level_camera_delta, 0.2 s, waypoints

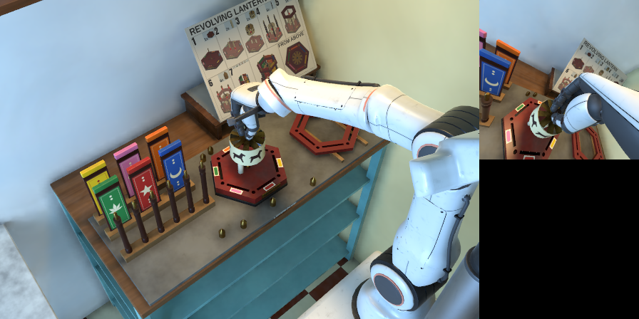R -1 925 911, 0 100 7, -41 -7 91, 2, tips 21 54 176, 34 75 177, 8 82 178, -14 57 83, -30 54 77. Base. Camera 1129, -2 75 66, 100 2 0

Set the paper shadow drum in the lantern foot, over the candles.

R500499500500500500502t500499500i500501500m500501500r499501499l501500500 B500500500
